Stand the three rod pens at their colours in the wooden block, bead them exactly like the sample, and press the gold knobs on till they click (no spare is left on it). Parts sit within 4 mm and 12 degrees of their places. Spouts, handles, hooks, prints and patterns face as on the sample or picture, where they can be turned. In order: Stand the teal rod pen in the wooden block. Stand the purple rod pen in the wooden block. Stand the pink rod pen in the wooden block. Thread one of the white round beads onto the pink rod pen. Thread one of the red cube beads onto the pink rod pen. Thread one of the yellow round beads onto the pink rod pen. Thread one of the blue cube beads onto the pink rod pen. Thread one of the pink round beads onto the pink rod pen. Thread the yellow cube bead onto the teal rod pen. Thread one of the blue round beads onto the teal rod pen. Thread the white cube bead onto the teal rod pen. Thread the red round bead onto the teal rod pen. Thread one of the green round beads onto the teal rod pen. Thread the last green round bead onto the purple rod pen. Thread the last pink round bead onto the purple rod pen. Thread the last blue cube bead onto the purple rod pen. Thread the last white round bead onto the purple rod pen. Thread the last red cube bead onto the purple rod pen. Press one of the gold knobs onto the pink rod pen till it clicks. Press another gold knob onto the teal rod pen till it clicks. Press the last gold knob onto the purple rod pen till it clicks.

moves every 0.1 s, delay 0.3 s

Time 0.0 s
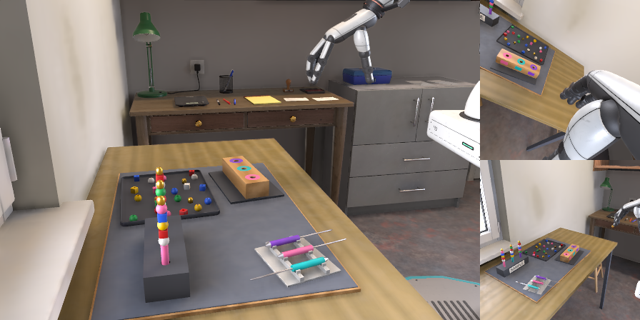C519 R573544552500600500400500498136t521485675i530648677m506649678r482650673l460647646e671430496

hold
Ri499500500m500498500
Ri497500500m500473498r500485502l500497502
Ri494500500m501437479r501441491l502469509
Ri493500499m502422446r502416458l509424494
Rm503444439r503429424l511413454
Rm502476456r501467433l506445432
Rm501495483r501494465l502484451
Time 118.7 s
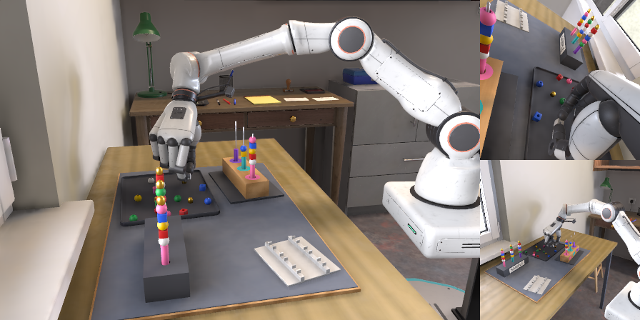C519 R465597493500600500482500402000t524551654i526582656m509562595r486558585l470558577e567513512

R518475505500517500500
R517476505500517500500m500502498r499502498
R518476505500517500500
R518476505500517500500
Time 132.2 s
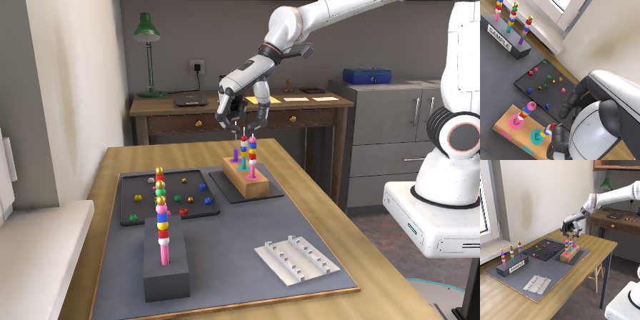C519 R501570502499600500408499461007t525546655i525587657m509562599r486559586l469558579e628481503

R461520474499483500500r500500503
R464530476499483501500m500500503l500499502
R468535479499484501500r500500502
R470536480499485501500
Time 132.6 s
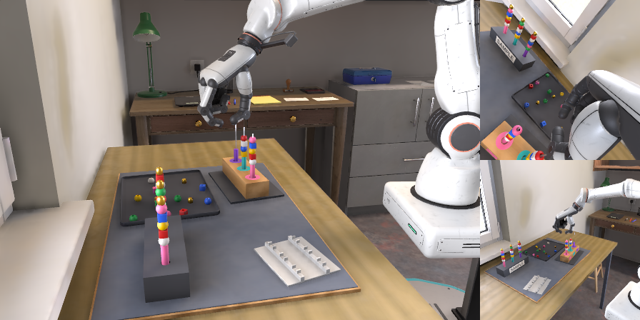C519 R488566494501600501416501446007t525546655i525587657m509562603r486557591l469558581e617482504

R470537480499485501500l501499501
R470537480499485501500
R472535481499486501500l501499501
R476530484499487501500
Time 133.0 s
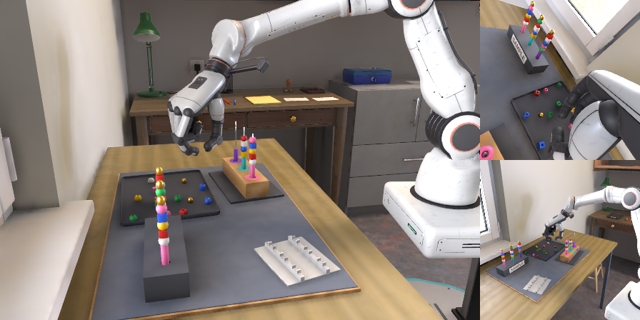C519 R474581484501600501432501427007t525546655i525587657m509561605r486557594l469557583e595490505

R483521488499491502500
R489514493499495502500
R495505497499498501500
R499501500
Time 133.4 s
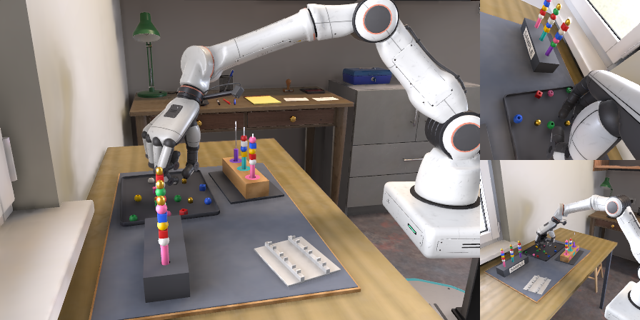C519 R462595476501600501448501414007t525546655i525587657m509561605r486557594l470556584e576503504

hold
hold
hold
R503503500
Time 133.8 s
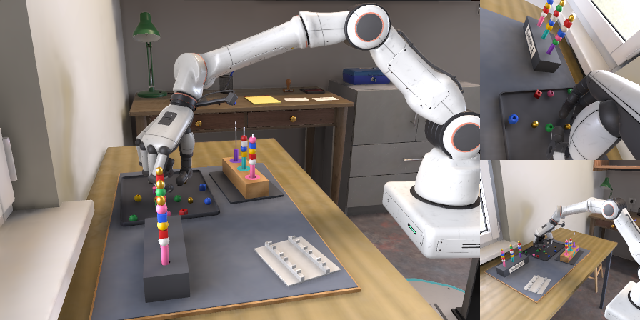C519 R460598475500600500451500413007t525546655i525587657m509561605r486557594l470556584e571507504

R504507499
R504510499
R503511499
R502510500
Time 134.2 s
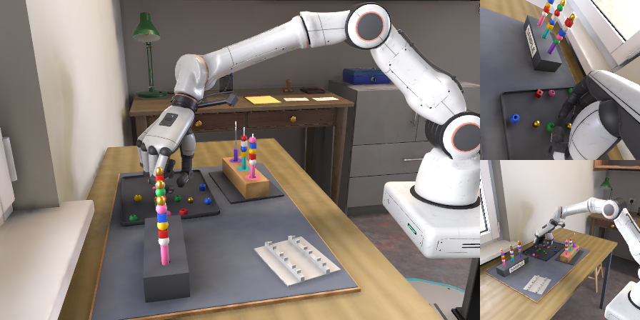C519 R461599475500600500451500413007t525546655i525587657m509561605r486557594l470556584e572506504

R501508500
R501504500
R501501500
hold
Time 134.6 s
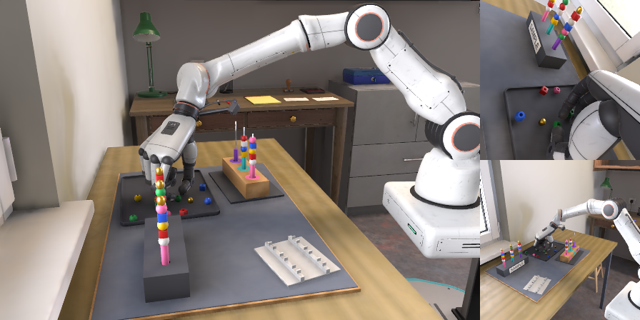C519 R461604475500600500451500413007t525546655i525587657m509561605r486557594l470556584e571507504

hold
Rt500503500i501497500
Rt500505500i501495500
Ri501495500
Rt500503500i500494500
Rt500503500i500495500
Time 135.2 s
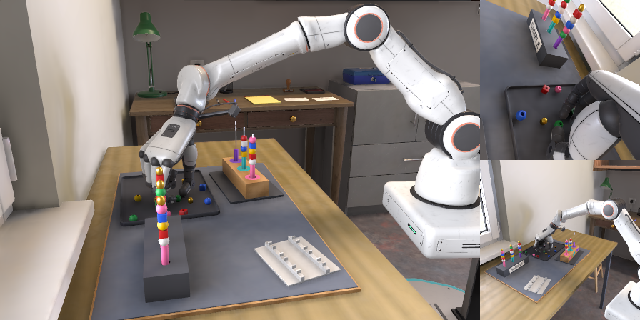C519 R461605474500600500451500413006t525547655i525587657m509561605r486557594l470556584e571507504

Rt500499500i500498500
Rt500501499i501497498m500500499r500501499
Rt500503497i501495496m500500496r500500496l500500497
R501498501t500506497i501494496m500499495l501501496
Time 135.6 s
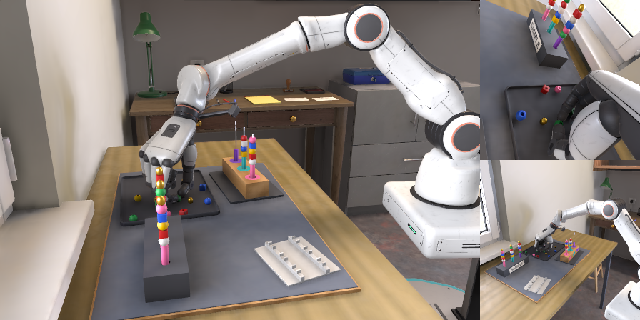C519 R461604474500600500451500413000t525551655i526582658m509561606r486557594l470556584e571507504

R501490501m500500495r500500496
R502481501t500507497i501493497m500500495r500500496l501501496
R507473504500502500500t500505498i500495498m500500495r500500496
R513471509500506500500t500504499i500497499m500500496r500501496l500501497
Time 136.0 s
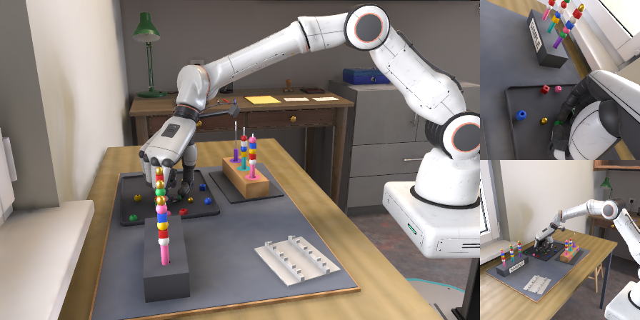C519 R461604475500600500451500413000t525550654i526581657m509561602r486557591l470556582e571507504

R520467515500510500500m500500496r500501496l500501497
R526465519500513500500t500504498i501496498m500501496l500501497
R529463521500514500500t500505498i501495498r499501497l500501497
R530462522500514499500i501494497m500501497r499501497l500501497
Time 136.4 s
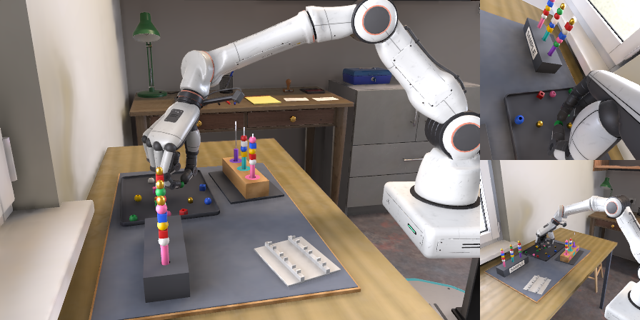C519 R464594476500600500447500415000t525550655i526581657m509561596r486557586l470557578e577502504

R529463521500514499500t500506497m500501497
R530464522501514499500t500507497i501493496m500501497r500502498
R533468524501515499500m500501498
R535473525501515499500i501492496r500502499
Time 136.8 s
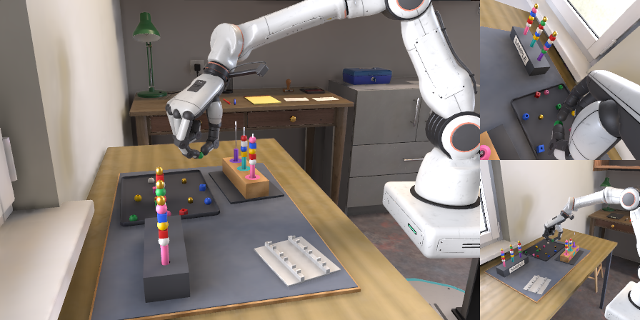C519 R476579485499600499431499428000t525550655i526581657m509562592r486558582l469559574e596489505

R534482525501513499500r499502499
R531489523500511499500
R522495517500508498500
R515498511501505498500
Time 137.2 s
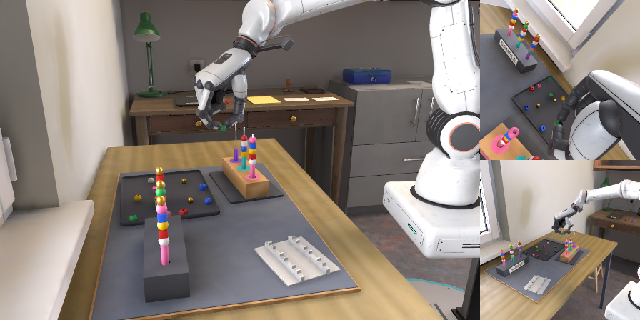C519 R490565495499600499416499446001t525550655i526581657m509564589r486560580l469559573e616482504

R507500505501502499500
hold
R500500500501500499500i501493496
Rt500504498i501495497
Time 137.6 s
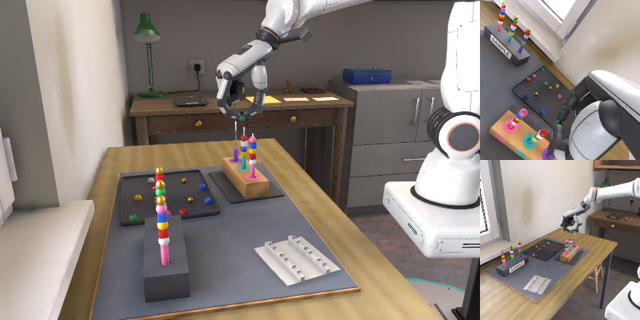C519 R500562503499600499409499458001t525550655i526581657m509564589r485561580l469559573e628481503

Ri501496498m500500502r500500501l501500501
Rm500499503r500499502l501499502
R501503499m500499504r500499502
R502507497r500499502l501499502
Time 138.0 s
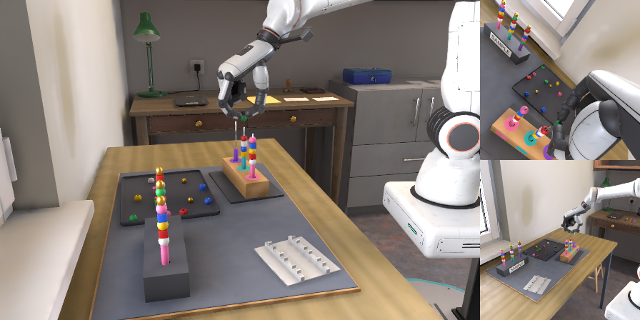C519 R501562503500600500409500458001t525550655i526581657m509564589r485561580l469559573e628481503

R502508497
R502506499
R501506500
R500506500
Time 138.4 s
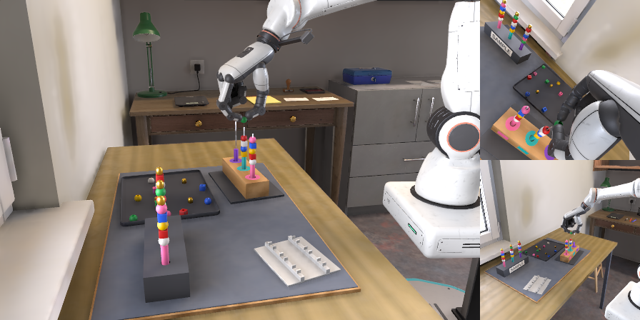C519 R501564503500600500409500458000t525550655i526581657m509563593r486560582l469558575e628481503

R500508500
R501509500
R501509500
R501508501
